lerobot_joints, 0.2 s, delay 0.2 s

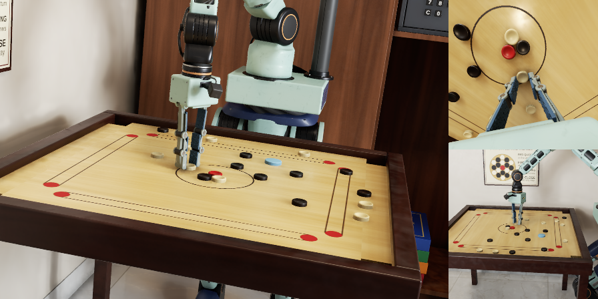R joints 28 47 28 93 -29 47 -48, 561 -80 26, 0 0 -100, 87 -50 0, 29. Torso joints 204. Base. Camera 1981 273 428, -95 -18 -25, -22 97 11
{"j1.pos": 28.4, "j2.pos": 47.0, "j3.pos": 28.3, "j4.pos": 93.3, "j5.pos": -28.7, "j6.pos": 47.1, "j7.pos": -48.0, "grip.pos": 21, "t1.pos": 204.1, "forward.pos": 0.0, "left.pos": 0.0, "turn_left.pos": 0.0}

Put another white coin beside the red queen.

{"j1.pos": 27.0, "j2.pos": 46.2, "j3.pos": 28.9, "j4.pos": 91.7, "j5.pos": -27.7, "j6.pos": 49.4, "j7.pos": -47.4, "grip.pos": 17, "t1.pos": 204.1, "forward.pos": 0.1, "left.pos": -0.1, "turn_left.pos": 0.0}
